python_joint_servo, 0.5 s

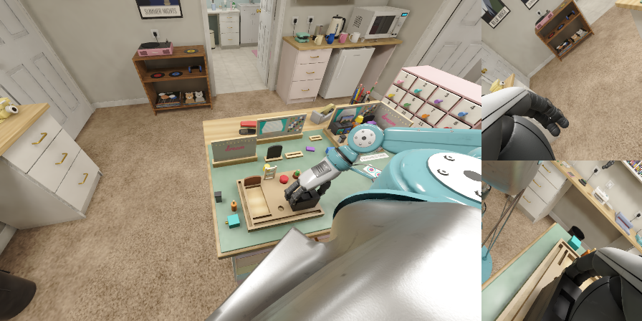R joints 93 126 -114 133 109 -49 -70, 200 -382 70, 0 0 -100, 50 87 0, 69, tips 15 6 124, 24 89 125, 7 90 125. L joints 114 85 -104 133 74 -58 33, 418 299 196, 0 -1 -100, -94 35 -1, 60, tips 15 -9 125, 24 -84 125, 7 -84 125. Torso joints 317. Base. Head -42 47. Camera 124 -53 532, 51 -46 -73, -67 -74 0
right.servo_j([1.615, 2.203, -1.998, 2.330, 1.911, -0.854, -1.223])
right.gripper.move(0.069)
right.move_thumb(0.015, 0.006, 0.124)
right.move_index(0.024, 0.089, 0.125)
right.move_middle(0.007, 0.090, 0.125)
left.servo_j([1.984, 1.483, -1.823, 2.320, 1.288, -1.011, 0.574])
left.gripper.move(0.060)
left.move_thumb(0.015, -0.009, 0.125)
left.move_index(0.024, -0.084, 0.125)
left.move_middle(0.007, -0.084, 0.125)
torso.move(0.317)
base.move(0.000, 0.000, 0.000)
head.move(-0.735, 0.822)

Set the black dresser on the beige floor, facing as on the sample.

right.servo_j([1.614, 2.191, -2.024, 2.319, 1.903, -0.832, -1.235])
right.gripper.move(0.054)
right.move_thumb(0.016, 0.023, 0.123)
right.move_index(0.023, 0.081, 0.125)
right.move_middle(0.006, 0.083, 0.124)
left.gripper.move(0.059)
left.move_thumb(0.015, -0.010, 0.125)
left.move_middle(0.007, -0.083, 0.125)
